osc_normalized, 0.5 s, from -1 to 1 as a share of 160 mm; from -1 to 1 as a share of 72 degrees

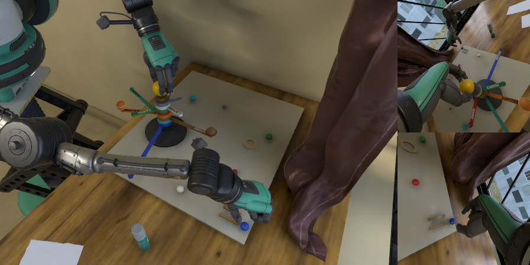R 741 -406 75, 4 -16 -99, 96 29 0, 17, tips 14 25 124, 15 69 126, 7 44 74, -10 40 66, -21 39 60. L 515 -87 199, 0 0 -100, -57 82 0, 34, tips 15 -21 124, 24 -70 125, 6 -70 124, -10 -43 56, -22 -42 51. Base. Camera 631 -669 641, -1 68 -74, 100 1 0

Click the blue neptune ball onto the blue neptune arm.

[-0.003, -0.015, -0.074, 0.000, 0.000, 0.000, 0.66, 0.000, 0.000, 0.000, 0.000, 0.000, 0.000, 0.000, 0.000, 0.000, 0.000, 0.000, 0.000, 0.000, 0.000, 0.000, 0.000, 0.000, 0.000, 0.000, 0.000, 0.000, 0.61, 0.000, 0.000, 0.000, 0.000, 0.000, 0.000, 0.000, 0.000, 0.000, 0.000, 0.000, 0.000, 0.000, 0.000, 0.000, 0.000, 0.000, 0.000]
